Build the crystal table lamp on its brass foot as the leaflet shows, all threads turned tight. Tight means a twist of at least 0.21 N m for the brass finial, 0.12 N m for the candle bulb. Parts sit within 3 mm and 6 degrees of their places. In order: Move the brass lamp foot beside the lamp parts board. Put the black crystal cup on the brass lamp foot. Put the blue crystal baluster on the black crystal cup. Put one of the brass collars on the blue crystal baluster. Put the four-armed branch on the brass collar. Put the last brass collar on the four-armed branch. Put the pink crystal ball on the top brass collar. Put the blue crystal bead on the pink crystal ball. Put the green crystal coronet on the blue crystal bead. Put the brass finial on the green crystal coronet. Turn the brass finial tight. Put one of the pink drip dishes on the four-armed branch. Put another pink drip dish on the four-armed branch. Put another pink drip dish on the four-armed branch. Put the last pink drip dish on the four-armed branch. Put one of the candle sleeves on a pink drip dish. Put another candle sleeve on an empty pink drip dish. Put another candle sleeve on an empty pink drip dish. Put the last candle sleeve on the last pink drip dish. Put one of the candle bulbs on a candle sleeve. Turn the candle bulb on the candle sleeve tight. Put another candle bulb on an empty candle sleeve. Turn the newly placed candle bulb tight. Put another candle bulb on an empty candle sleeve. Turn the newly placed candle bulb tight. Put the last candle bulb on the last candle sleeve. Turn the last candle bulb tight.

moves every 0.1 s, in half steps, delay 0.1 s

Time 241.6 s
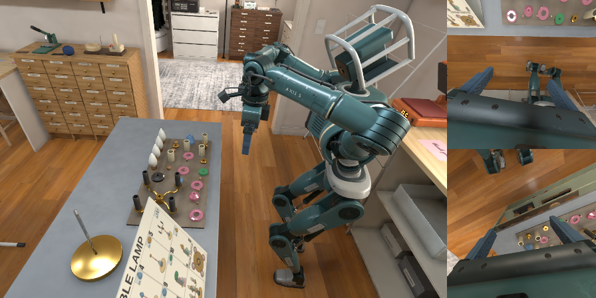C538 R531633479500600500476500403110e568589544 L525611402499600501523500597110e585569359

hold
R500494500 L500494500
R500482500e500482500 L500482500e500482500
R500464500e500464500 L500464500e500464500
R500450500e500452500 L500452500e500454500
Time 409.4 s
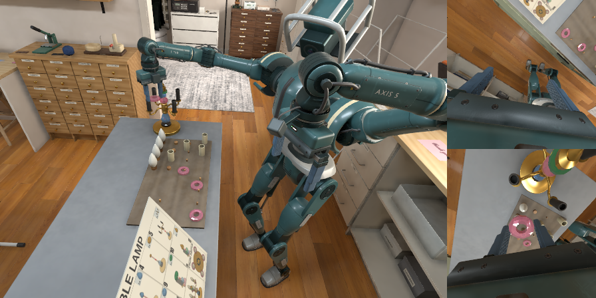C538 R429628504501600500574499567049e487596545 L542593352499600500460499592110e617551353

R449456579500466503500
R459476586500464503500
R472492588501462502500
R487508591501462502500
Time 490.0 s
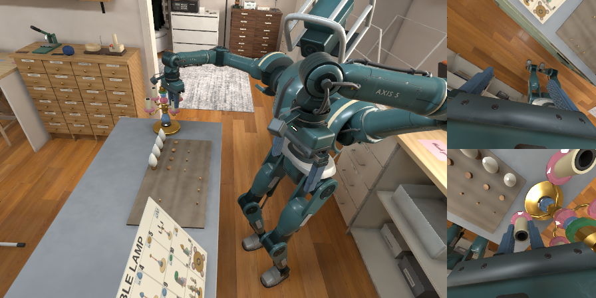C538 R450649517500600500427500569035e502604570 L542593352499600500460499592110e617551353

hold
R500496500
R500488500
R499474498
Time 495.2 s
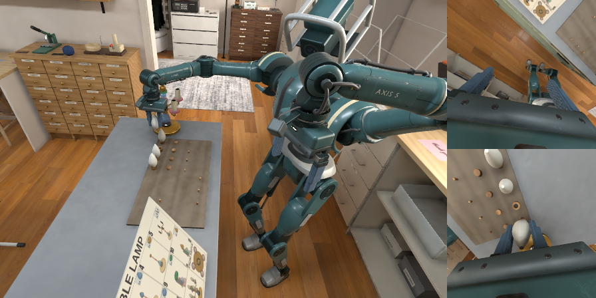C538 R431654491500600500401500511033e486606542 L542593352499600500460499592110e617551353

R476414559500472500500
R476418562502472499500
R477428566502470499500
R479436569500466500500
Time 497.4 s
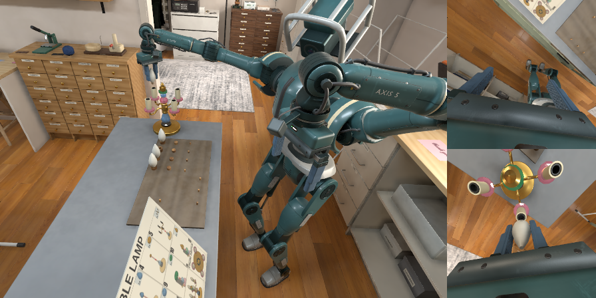C538 R420630548500600500431500427033e492594556 L542593352499600500460499592110e617551353

R502510499
R503516497
R503520497
R502520499
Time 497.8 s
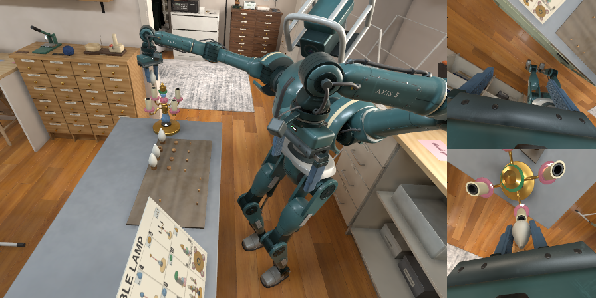C538 R420633548500600500431500427033e493595557 L542593352499600500460499592110e617551353

R500516500
R500512500
R500510500
R500506500
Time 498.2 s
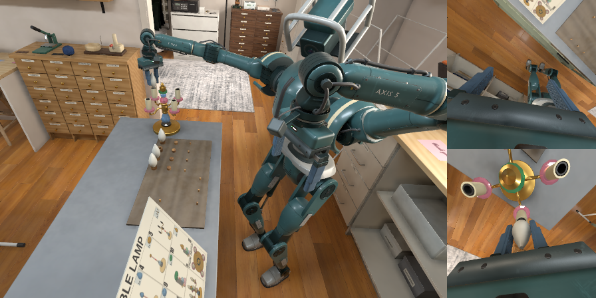C538 R420636548500600500431500427033e493597558 L542593352499600500460499592110e617551353

hold
hold
R500502500500542500500
R500502500500586500500
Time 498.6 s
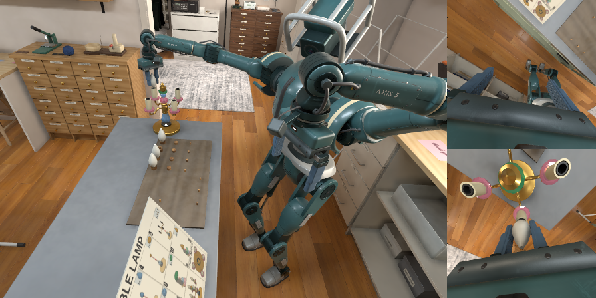C538 R420636548500600500424500435033e493597557 L542593352499600500460499592110e617551353

R500502500499604498500
R498502501499604498500
R498502501500604500500
R498502501500606500500
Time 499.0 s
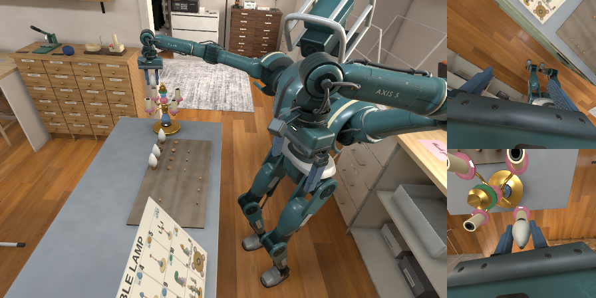C538 R420636548500600500400500505033e493597557 L542593352499600500460499592110e617551353

R498502501499608498500
R500502500499608498500
R500502500499606498500
R500502500499604498500
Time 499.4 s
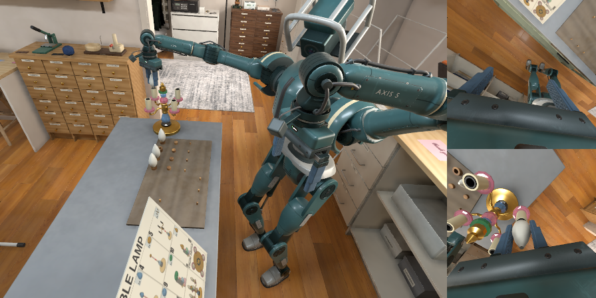C538 R420636548500600500432499573033e493598557 L542593352499600500460499592110e617551353

R501502502499604498500
R500502500499606498500
R500502500499606498500
R500502500497606500500e501498502
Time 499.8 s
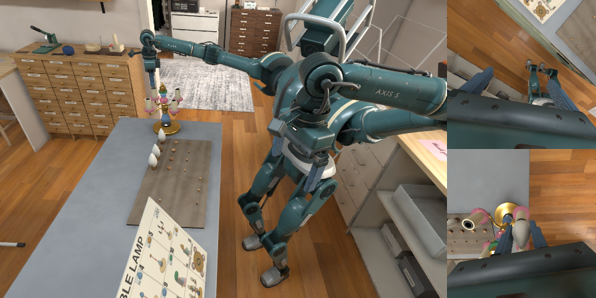C538 R420636548500600501502499600033e492598557 L542593352499600500460499592110e617551353

R502502499497606500500
R502502499497606500500
R502502499497604500500
R502502499497606500500
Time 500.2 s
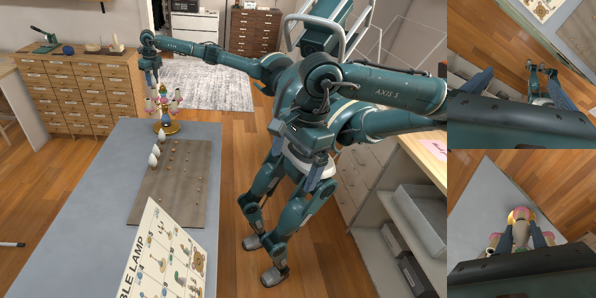C538 R420636548500600501570499571033e492598557 L542593352499600500460499592110e617551353

R500502500497606500500
R499502498497606500500
R499502498497604500500
R499502498498606501500
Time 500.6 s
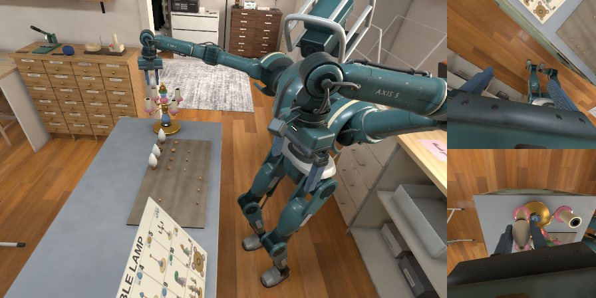C538 R420636548501600500600499503033e492599556 L542593352499600500460499592110e617551353

R499502498498606501500
R499502498500606500500
R499502498500606500500
R499502498500598500500
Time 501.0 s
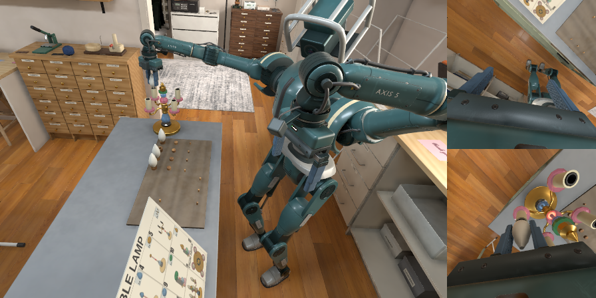C538 R420636548500600500574500432033e492599557 L542593352499600500460499592110e617551353

R499502498500564500500
hold
hold
hold
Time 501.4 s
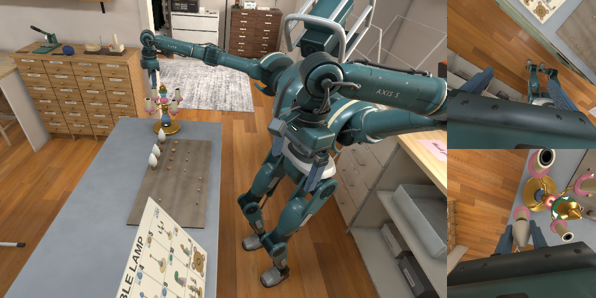C538 R420636548500600500552500415033e492600557 L542593352499600500460499592110e617551353

R499502498500500500510
R499502498500500500509
hold
hold
R501500502500476500500
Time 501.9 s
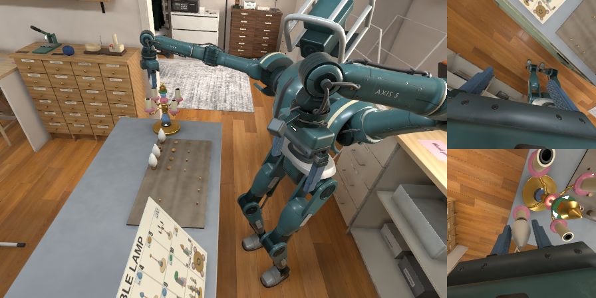C538 R420637547500600500552500415042e492600556 L542593352499600500460499592110e617551353

R498500501498436501500
R498500501498406501500
R500500500500394500500
R500500500501394502500
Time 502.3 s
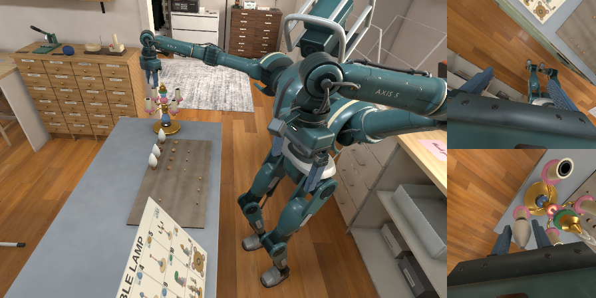C538 R420637548500600500586500449042e492599557 L542593352499600500460499592110e617551353

R500500500501392502500
R501500502501394502500
R500500500500394500500
R500500500500392500500
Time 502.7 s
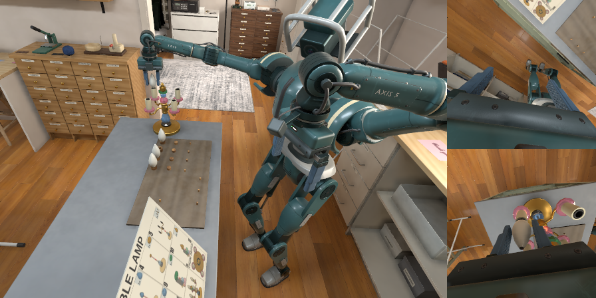C538 R420637548500600500597500524042e492599557 L542593352499600500460499592110e617551353

R500500500500392500500
R500500500500392503500
R500500500498394501500
R500500500500394500500e500488500
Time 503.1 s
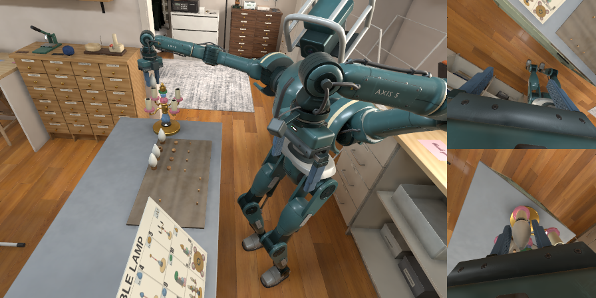C538 R420637548500600500552500585042e493599557 L542593352499600500460499592110e617551353

R500500500501392502500
R500500500501392502500
R500500500500394500500
R500498500500394500500
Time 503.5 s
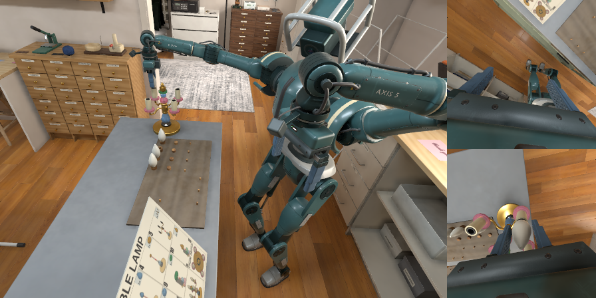C538 R420637548500600500477500597042e493597557 L542593352499600500460499592110e617551353

R500500500498394501500
R500500500498392501500
R500500500501394502500
R500500500501392502500
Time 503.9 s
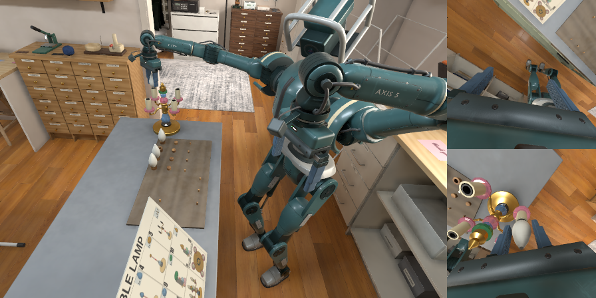C538 R420637548500600500416500554042e493597557 L542593352499600500460499592110e617551353

R500500500500392500500
R500500500500392500500
R500500500500394500500
R500500500500416500500
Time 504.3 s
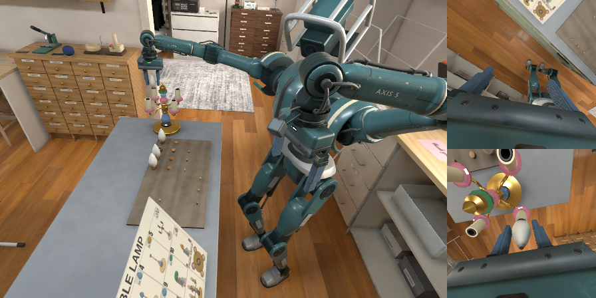C538 R420637548500600500402500479042e493597557 L542593352499600500460499592110e617551353

R500500500500458500500
hold
hold
R500500500500500500460
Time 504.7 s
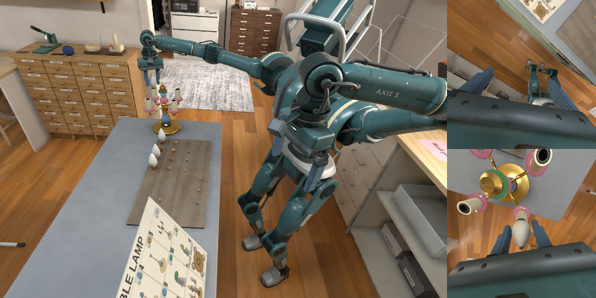C538 R420637548500600500412500452042e493597557 L542593352499600500460499592110e617551353

R500500500500500500460
R500500500500500500462
hold
R500500500500524500500
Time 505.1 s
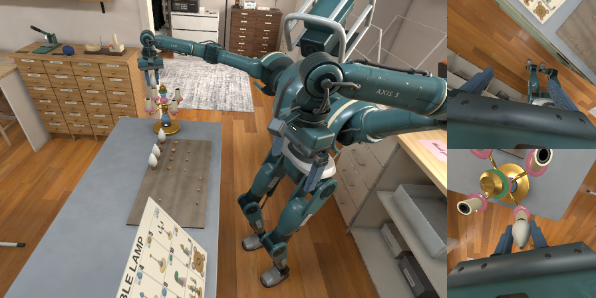C538 R420637548500600500412500452033e493597557 L542593352499600500460499592110e617551353

R500500500500566500500
R500500500500594500500
R500500500500604500500
R500500500499606498500
